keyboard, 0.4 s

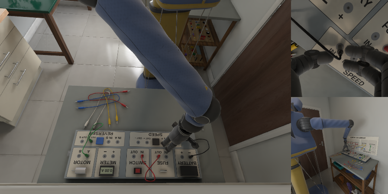R 198 732 191, -1 100 1, -79 0 -62, 18, tips 0 -22 159, 15 19 160, -15 18 160. Base. Camera 793, 7 86 51, 100 -8 0

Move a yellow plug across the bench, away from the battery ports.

> d3 r35 s3 z33 thumb 0 -6 0 index 0 6 0 middle 0 8 0
